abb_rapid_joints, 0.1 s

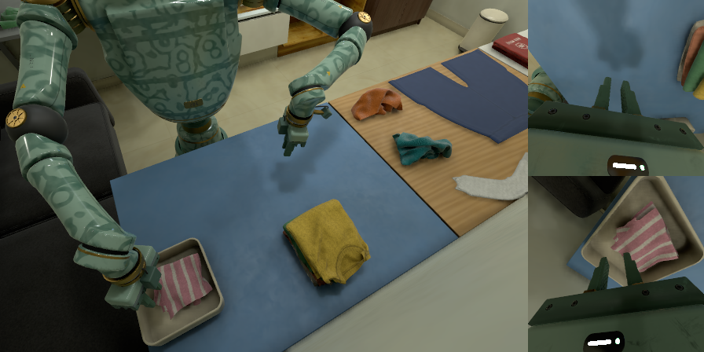R joints 76 18 -76 43 92 -84 -14, 654 -219 111, 20 1 -98, -88 45 -18, 27. L joints 66 56 -77 116 107 -98 -17, 393 223 142, -4 -13 -99, 96 -27 0, 19. Torso joints 382. Base. Camera 837 -35 746, -52 22 -83, 36 93 2
T_ROB_R: MoveAbsJ [75.6,18.3,-76.5,43.4,91.7,-83.6,-13.9], vmax, fine, tool0;
T_ROB_R: g_MoveTo 27.3;
T_ROB_L: MoveAbsJ [66.5,55.7,-77.1,116.3,106.7,-98.3,-16.7], vmax, fine, tool0;
T_ROB_L: g_MoveTo 18.8;
Set_torso [381.9];
Set_base [0.0,0.0,0.0];

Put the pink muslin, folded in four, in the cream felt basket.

T_ROB_R: MoveAbsJ [74.3,19.8,-75.6,44.9,91.1,-81.5,-23.6], vmax, fine, tool0;
Set_base [-0.1,-0.1,0.0];
